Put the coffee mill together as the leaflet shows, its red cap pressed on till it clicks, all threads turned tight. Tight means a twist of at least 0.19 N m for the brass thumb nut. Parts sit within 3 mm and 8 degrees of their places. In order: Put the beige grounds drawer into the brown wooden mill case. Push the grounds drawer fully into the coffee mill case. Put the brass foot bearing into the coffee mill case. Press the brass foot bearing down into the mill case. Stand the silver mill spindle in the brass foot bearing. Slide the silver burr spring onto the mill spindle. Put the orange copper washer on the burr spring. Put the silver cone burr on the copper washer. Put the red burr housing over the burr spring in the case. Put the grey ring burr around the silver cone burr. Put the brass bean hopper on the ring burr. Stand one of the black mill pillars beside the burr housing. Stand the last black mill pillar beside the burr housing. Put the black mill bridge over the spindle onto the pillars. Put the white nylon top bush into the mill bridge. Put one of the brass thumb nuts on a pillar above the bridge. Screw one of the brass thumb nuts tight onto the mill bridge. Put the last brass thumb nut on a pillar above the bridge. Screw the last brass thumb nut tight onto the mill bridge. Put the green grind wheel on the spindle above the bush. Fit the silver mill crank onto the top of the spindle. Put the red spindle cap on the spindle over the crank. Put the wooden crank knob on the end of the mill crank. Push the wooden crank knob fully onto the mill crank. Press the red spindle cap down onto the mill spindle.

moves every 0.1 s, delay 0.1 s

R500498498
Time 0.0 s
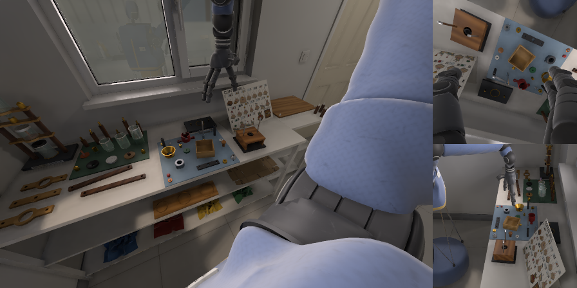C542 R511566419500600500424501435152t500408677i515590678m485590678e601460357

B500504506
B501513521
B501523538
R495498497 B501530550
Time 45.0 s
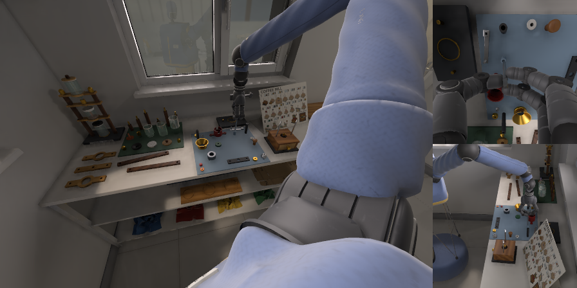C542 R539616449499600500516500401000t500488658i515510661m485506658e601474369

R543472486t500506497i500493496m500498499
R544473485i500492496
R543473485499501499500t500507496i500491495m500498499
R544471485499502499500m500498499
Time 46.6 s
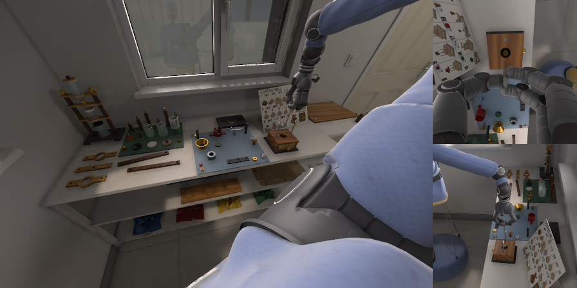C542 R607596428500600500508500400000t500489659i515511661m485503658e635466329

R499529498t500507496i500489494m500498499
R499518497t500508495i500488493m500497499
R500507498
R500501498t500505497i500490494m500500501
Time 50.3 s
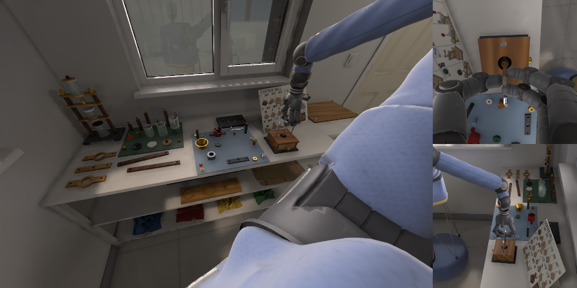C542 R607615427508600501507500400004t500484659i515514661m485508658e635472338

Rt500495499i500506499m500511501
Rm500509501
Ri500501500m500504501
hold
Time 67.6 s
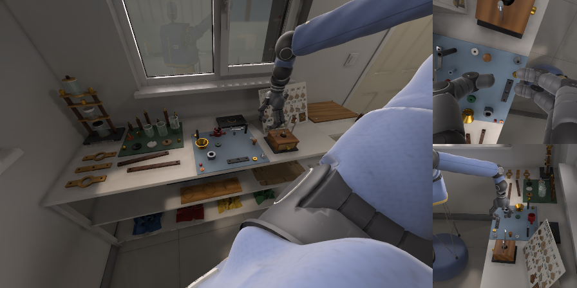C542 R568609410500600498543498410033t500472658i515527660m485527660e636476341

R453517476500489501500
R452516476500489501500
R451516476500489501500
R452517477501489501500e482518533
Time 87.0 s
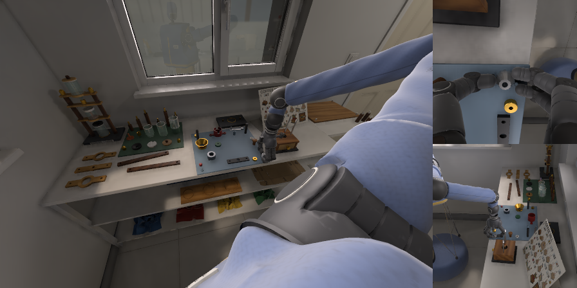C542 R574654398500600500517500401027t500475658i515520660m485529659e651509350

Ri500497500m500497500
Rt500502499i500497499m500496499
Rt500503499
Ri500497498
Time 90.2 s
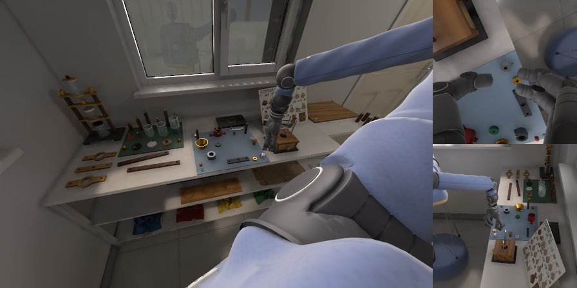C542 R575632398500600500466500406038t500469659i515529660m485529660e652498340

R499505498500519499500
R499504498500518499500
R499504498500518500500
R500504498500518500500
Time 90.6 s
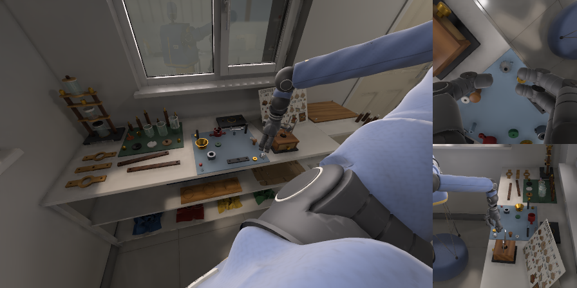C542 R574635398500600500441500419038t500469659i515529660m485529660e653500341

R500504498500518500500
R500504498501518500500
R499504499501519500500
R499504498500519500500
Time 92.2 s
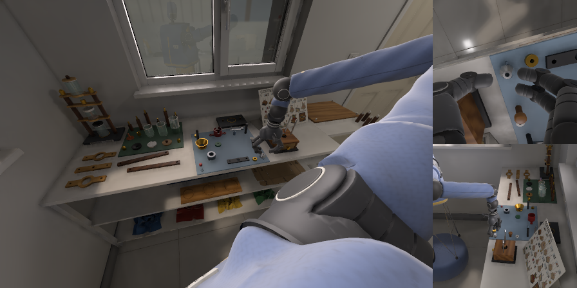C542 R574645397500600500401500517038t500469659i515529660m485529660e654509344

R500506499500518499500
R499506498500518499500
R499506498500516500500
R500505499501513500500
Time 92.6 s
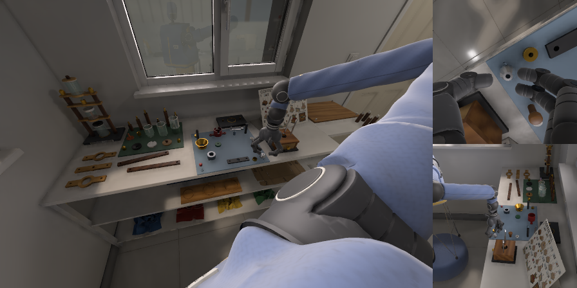C542 R574648397500600500409500543038t500469659i515529660m485529660e654512346

R500502499501507500500
R499500498500502500500
hold
R500498499500500500500
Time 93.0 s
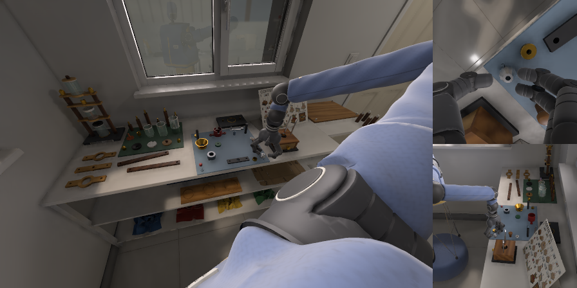C542 R574649397500600500414500551038t500469659i515529660m485529660e654513346

hold
hold
R501498498
hold
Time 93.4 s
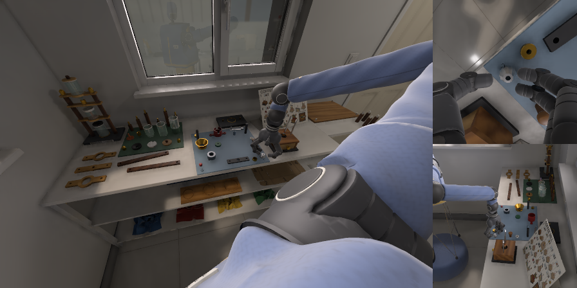C542 R574649397500600500414500551038t500469659i515529660m485529660e655512346

hold
R498505500
R496511501
R497511501
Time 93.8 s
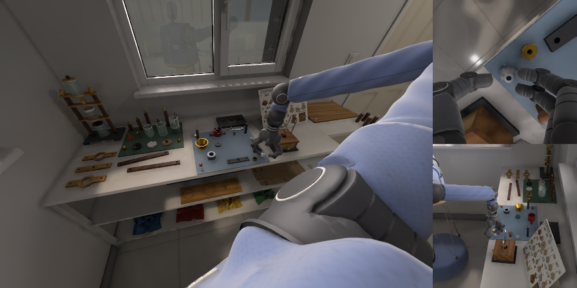C542 R574651398500600500414500551038t500469659i515529660m485529660e654514348

R499507500
R499503499
hold
hold
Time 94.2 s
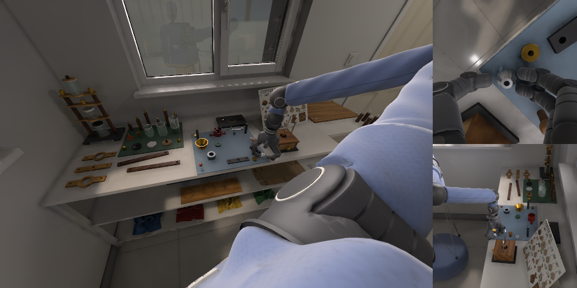C542 R573654398500600500414500551038t500469659i515529660m485529660e654516349

hold
R500499499t500506500i500495500m500495500
R500500499
Rt500505500i500495500m500495500
Rt500503500i500495500m500495500
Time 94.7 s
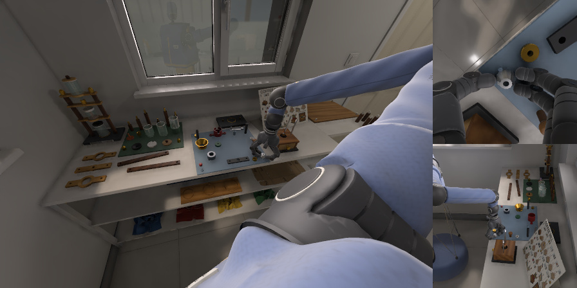C542 R573654398500600500414500551028t500474659i515525660m485525660e654516349

Ri500495500m500495500
Rt500502500i500495500m500495500
Rt500498500i500501500m500499500
Rt500500499i500499499
Rt500502498i500497498m500498498
Rt500504498i500496498m500497498
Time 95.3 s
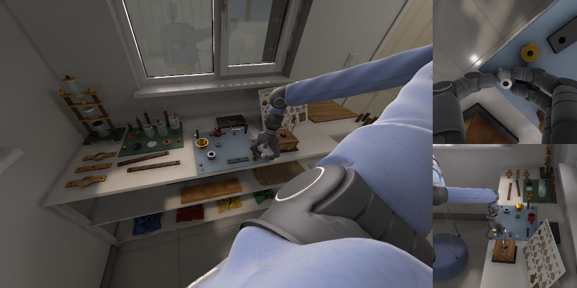C542 R573654398500600500414500551024t500475658i515522660m485521660e654516349

Rt500503499i500497499m500497499
hold
Rt500503499i500496499
hold
Rm500496499
Rt500504499
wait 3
R500495498i500495498
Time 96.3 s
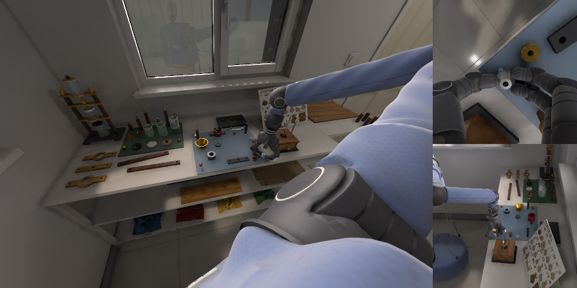C542 R573654398500600500414500551022t500476658i515522660m485521660e654516349

R500489498500499500500
R500478498500494500500
R499469499500489500500
R499467499500485500500i500496498
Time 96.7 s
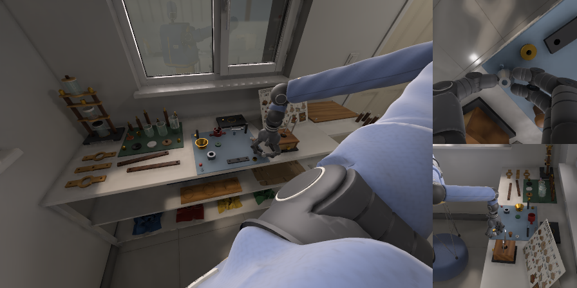C542 R573647398500600500410500543022t500477658i515521660m485521660e654511346

R500468499500482500500
R500470499500482500500
R501472500500482500500
R502474501500481500500
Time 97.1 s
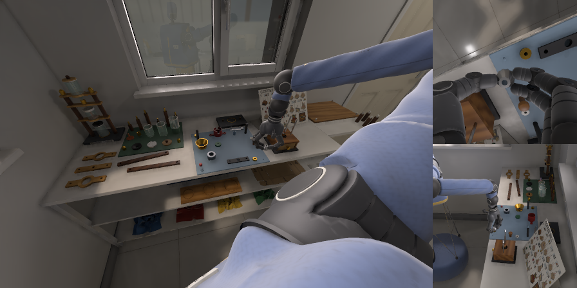C542 R574634398500600500402500518022t500477658i515521660m485521660e654504341

R502474502500481500500
R503476502500482500500
R505476503500482500500
R506477504500482500500
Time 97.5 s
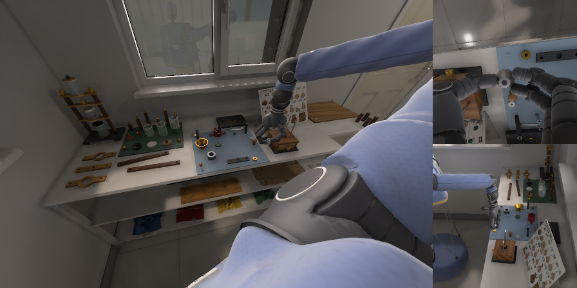C542 R575625399500600500400500493022t500477658i515521660m485521660e654499338

R506479505500482500500
R507480505500482500500
R509481506500481500500
R510482508500482500500
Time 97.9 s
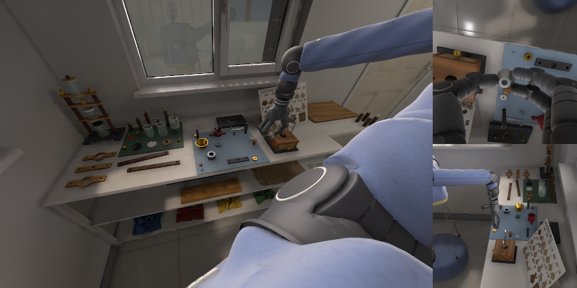C542 R579616402500600500407500462022t500477658i515521660m485521660e653492333

R511483508500482500500
R511485508500482500500
R512485509500481500500
R512487510500482499500
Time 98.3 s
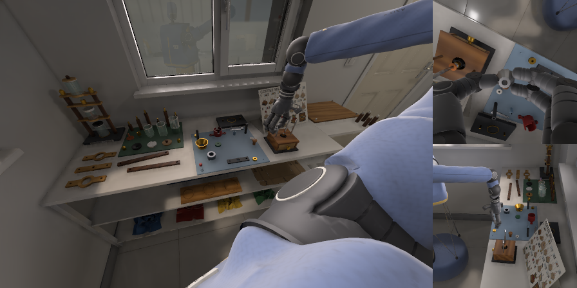C542 R584610406500600500421499438022t500477658i515521660m485521660e652487330

R514488511500482499500
R514489510500482500500
R515489511501482500500m500495497
R515490511501481500500
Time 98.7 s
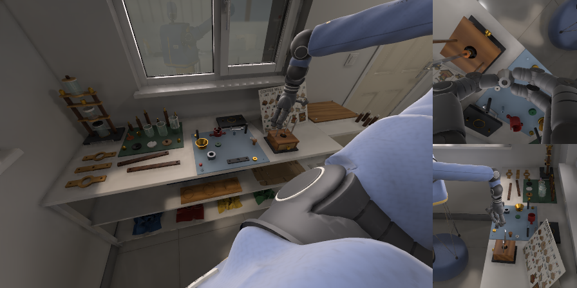C542 R590606411500600500441500419022t500477658i515521660m485521660e650483328

R516491512501481500500
R516491512501482499500
R516491513500482499500
R516491513500482500500
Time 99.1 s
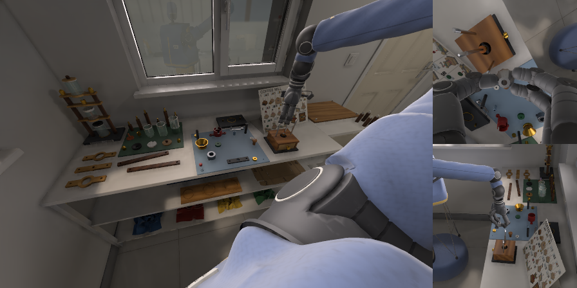C542 R597603417501600500466500406022t500476659i515521660m485520660e648479328

R517491513501482500500
R519490514501482500500
R519490515501482500500
R520493516501481499500
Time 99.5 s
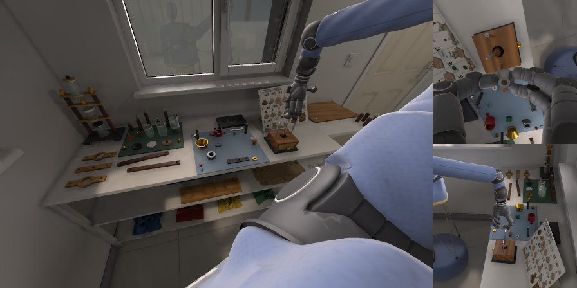C542 R605599424500600500492500400022t500476659i515521660m485520660e645476328

R520498516500482499500
R514505511500486500500
R507511505501490500500
R503508500
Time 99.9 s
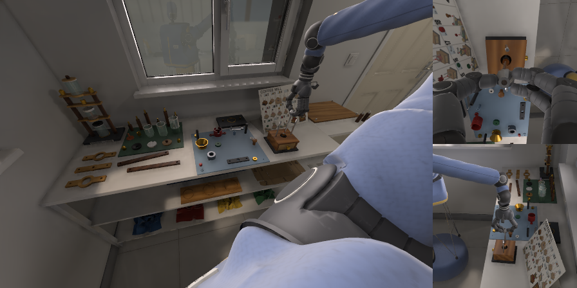C542 R611602429501600500514500401022t500476659i515521660m485520660e643475330

R501501498501498499500
hold
R498498498500500500500
hold
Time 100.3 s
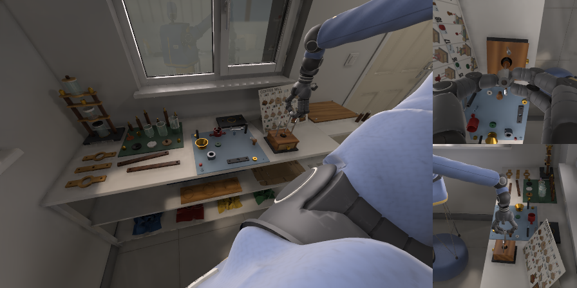C542 R611603429501600501516500401022t500476659i515521660m485520660e643475331

hold
R500498500
R500499500501500501500
R499502499
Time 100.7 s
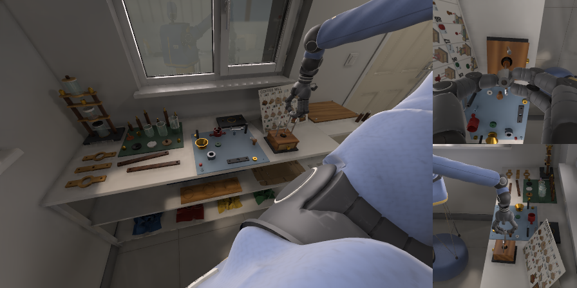C542 R611603430501600501516501401022t500476659i515521660m485520660e643476331

R499503498
R499504499
R499504499
R500504498
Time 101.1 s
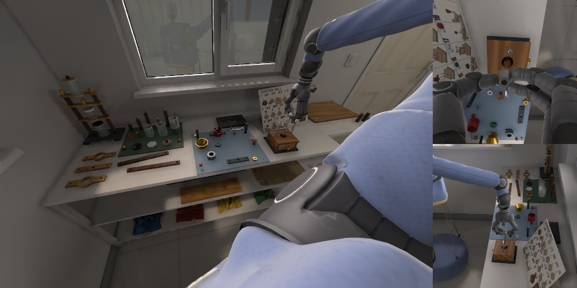C542 R611605430500600501516501401022t500476659i515521660m485520660e644477331

R500503497
R500503497
R499503498
R499504498
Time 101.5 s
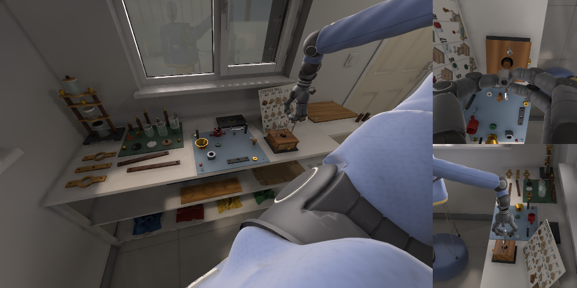C542 R611608429500600501516501401022t500476659i515521660m485520660e645478332

R500504498
R500504498
R499503498
R500498498
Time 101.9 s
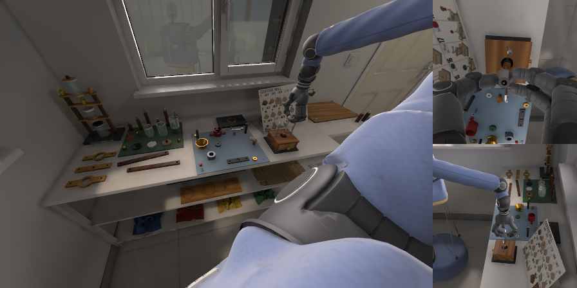C542 R611610429500600501516501401022t500476659i515520660m485520660e645479332

hold
hold
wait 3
R499498499
R499497500
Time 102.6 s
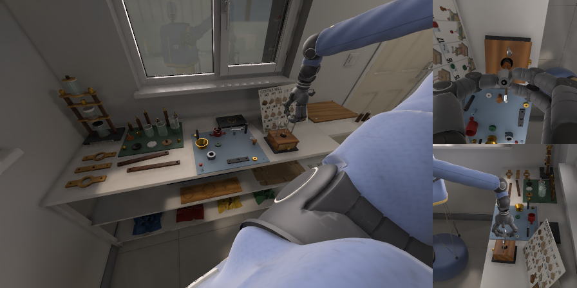C542 R611609429500600501516501401022t500476659i515520660m485520660e645479332

R500497500500500499500
R500498499
R500500498
R500501498
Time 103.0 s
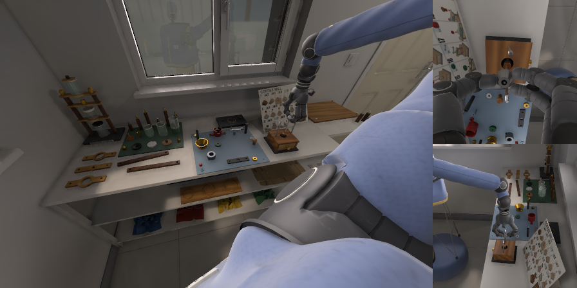C542 R611609430501600501516501401022t500476659i515520660m485520660e645479333

hold
R499499498
hold
hold
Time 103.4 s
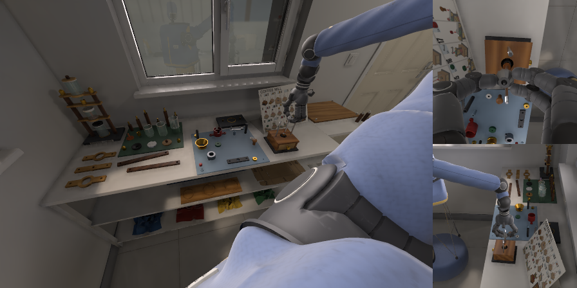C542 R610610429501600501516501401022t500476659i515520660m485520660e645479333

R500498499
R500499499501500499500
R498503497502500498500
R496508494504500497500t500504498i500497500m500497499
R496511493505500496500
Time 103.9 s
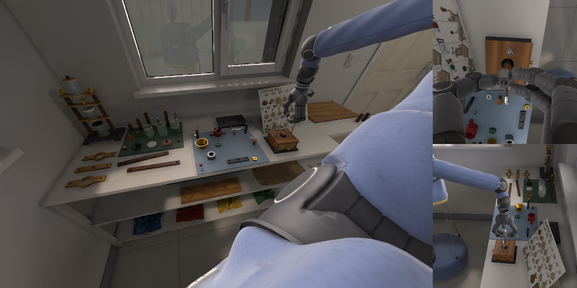C542 R610612429503600503516502401022t500476659i515520660m485520660e645480333

R496511494505500496500
R497516496503500497500
R498522497
R500525498
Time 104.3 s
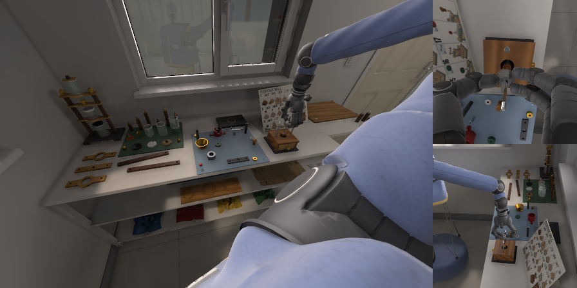C542 R609619428508599508517507402022t500476658i515521661m485520660e646483335

R500523499
R500515499
R499508498
R499502498
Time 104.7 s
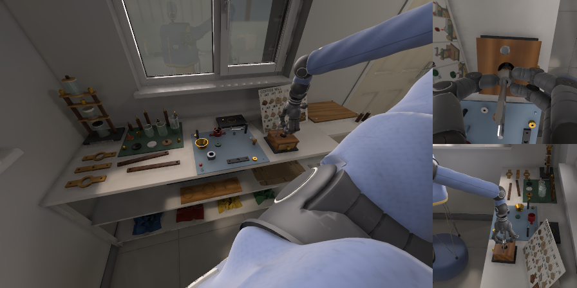C542 R609628428508599508517507402022t500476658i515521661m485520660e647487337

R500500498
hold
R500498499
Rt500503499i500497498m500497499
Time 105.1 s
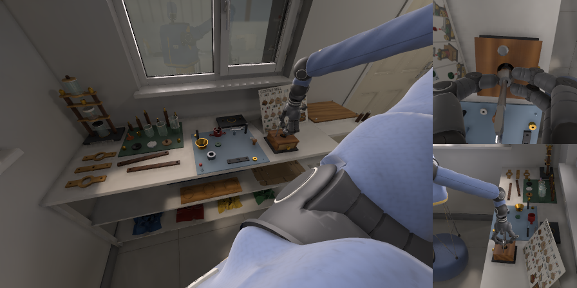C542 R609629427508599508517507402022t500476658i515521661m485520660e647487338

Rt500501500i500499500m500499500
Rt500499500i500501500m500501500
Rt500498500i500503500m500503500
Rt500495500i500507500m500506500
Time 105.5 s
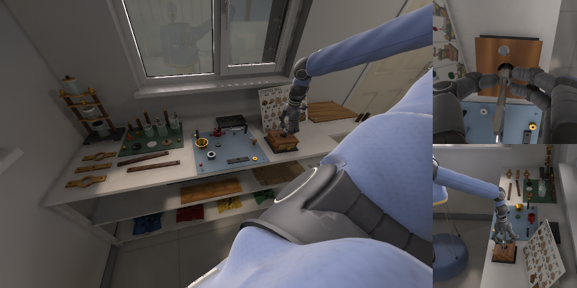C542 R609629428508599508517507402022t500476658i515521661m485521660e647487337

Rt500487502i500514500m500513501
Rt500486508i500520512m500520513
Rt500483516i500516515m500515514
hold
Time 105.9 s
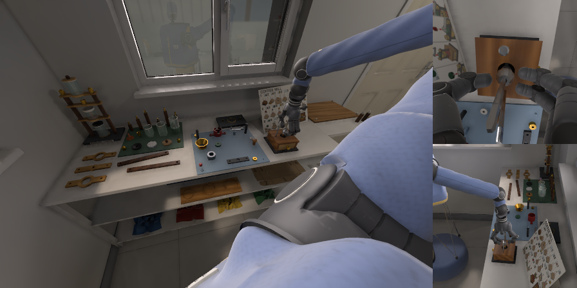C542 R609629428508599508517507402054t500462664i515539669m485538669e647487338

Ri500504505m500505505
Rt500498502
hold
Rt500500499
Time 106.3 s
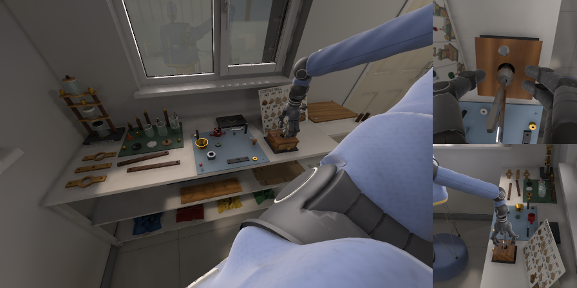C542 R609629428508599508517507402071t500453676i515546677m485546676e647487338

hold
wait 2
R500496498
R500487498
R499475499
